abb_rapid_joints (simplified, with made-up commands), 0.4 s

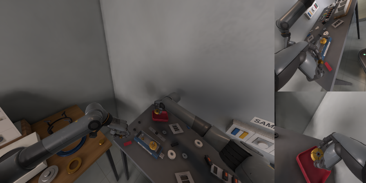R joints 56 30 -52 72 53 -54 13, 718 -55 73, 0 0 -100, 83 55 0, 23, tips 16 19 123, 26 73 125, 6 45 64, -14 42 57. L joints 6 61 -15 138 77 -71 -19, 419 156 121, 0 -1 -100, -33 95 -1, 4, tips 17 -31 107, 25 -58 109, 6 -44 66, -13 -41 58. Torso joints 694. Base. Camera 139 16 620, 83 15 -54, 18 -98 0
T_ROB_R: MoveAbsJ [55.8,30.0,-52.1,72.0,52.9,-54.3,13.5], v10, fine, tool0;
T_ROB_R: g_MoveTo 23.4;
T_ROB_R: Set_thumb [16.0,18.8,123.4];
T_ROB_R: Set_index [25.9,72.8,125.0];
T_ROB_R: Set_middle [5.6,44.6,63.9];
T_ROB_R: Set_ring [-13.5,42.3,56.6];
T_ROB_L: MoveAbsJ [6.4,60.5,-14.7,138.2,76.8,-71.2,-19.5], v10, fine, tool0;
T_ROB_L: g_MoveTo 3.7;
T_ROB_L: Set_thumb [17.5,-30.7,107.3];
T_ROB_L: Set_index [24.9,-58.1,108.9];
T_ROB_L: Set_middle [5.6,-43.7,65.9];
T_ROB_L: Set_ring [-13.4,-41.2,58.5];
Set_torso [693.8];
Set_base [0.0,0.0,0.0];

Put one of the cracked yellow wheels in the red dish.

T_ROB_R: MoveAbsJ [54.9,29.1,-53.0,70.5,51.1,-52.4,13.9], v50, fine, tool0;
T_ROB_R: g_MoveTo 8.6;
T_ROB_R: Set_thumb [17.7,29.2,122.3];
T_ROB_R: Set_index [24.9,62.0,122.9];
T_ROB_R: Set_middle [5.6,44.7,64.0];
T_ROB_R: Set_ring [-13.3,41.5,57.1];
T_ROB_L: MoveAbsJ [6.4,60.5,-14.7,138.1,76.8,-71.2,-19.5], v10, fine, tool0;
T_ROB_L: g_MoveTo 0.1;
T_ROB_L: Set_thumb [18.0,-33.3,106.1];
T_ROB_L: Set_index [25.0,-55.2,107.5];
T_ROB_L: Set_middle [5.6,-43.7,66.2];
T_ROB_L: Set_ring [-13.2,-41.3,58.4];
